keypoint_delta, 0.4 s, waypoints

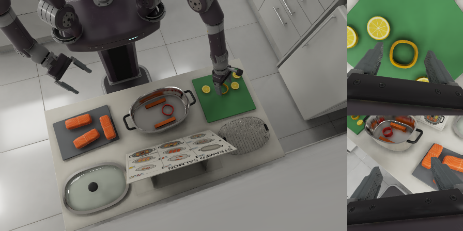R -324 907 446, 74 60 -30, -41 5 -91, 94. L 325 1084 523, 32 92 -24, -60 0 -80, 80. Base. Camera 1128, 6 95 32, 100 -6 0

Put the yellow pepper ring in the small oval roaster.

R500500500 L501516500500500499502500498 B500500500
